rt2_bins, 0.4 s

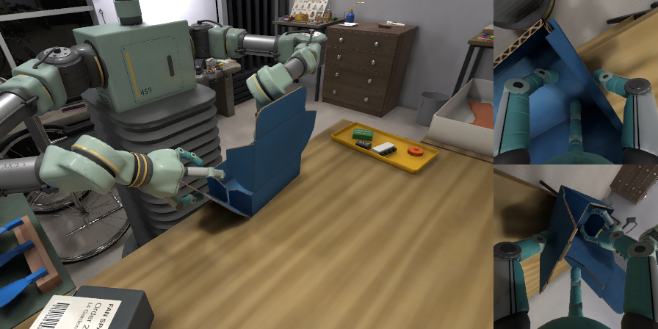R 463 -119 111, -1 83 -56, 0 56 83, 71, tips 0 -44 147, 37 22 146, -37 22 147. L 454 121 20, 1 12 -99, -5 99 12, 54, tips 0 35 147, 29 -17 146, -31 -18 147. Base. Camera 907 -396 485, -62 56 -56, 69 72 -5

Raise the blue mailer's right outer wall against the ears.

0 130 161 154 150 131 135 132 128 129 128 128 128 128 128 128 128 128 128 128 128 128 128 138 128 128 128 130 127 127 128 128 128 128 128 128
